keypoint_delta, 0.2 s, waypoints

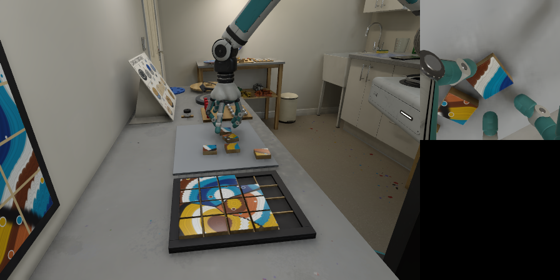R 47 313 846, 0 100 0, 100 0 2, 56, tips 0 -36 147, 111 -36 131, 21 30 147, -21 29 146, -113 -36 129. Camera 364, -2 41 91, 100 4 0

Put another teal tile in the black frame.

R500515501496500498505500499t500500500i503499497m501501500r500500501l501500500
